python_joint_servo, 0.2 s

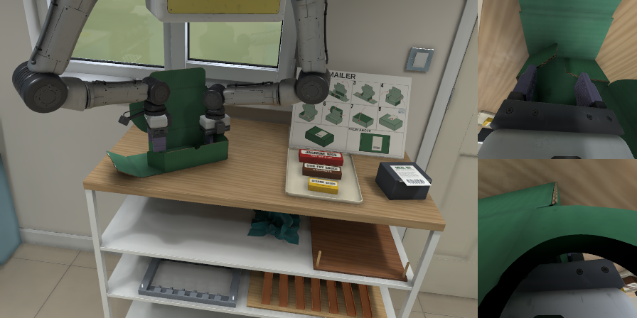R joints -2 20 -54 97 10 -79 45, 234 -89 31, 0 -1 -100, 16 -99 1, 27. L joints 1 33 -66 113 15 -83 -20, 185 122 82, -1 0 -100, 100 3 -1, 67. Torso joints 758. Base. Camera -960 308 659, 81 -34 -48, -35 -93 6
right.servo_j([-0.035, 0.355, -0.947, 1.690, 0.173, -1.387, 0.782])
right.gripper.move(0.027)
left.servo_j([0.023, 0.573, -1.160, 1.965, 0.257, -1.445, -0.355])
left.gripper.move(0.067)
torso.move(0.758)
base.move(0.000, 0.000, 0.000)

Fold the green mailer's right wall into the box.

right.servo_j([-0.041, 0.377, -0.937, 1.691, 0.190, -1.364, 0.770])
right.gripper.move(0.000)
left.servo_j([0.020, 0.573, -1.162, 1.942, 0.251, -1.424, -0.358])
torso.move(0.757)
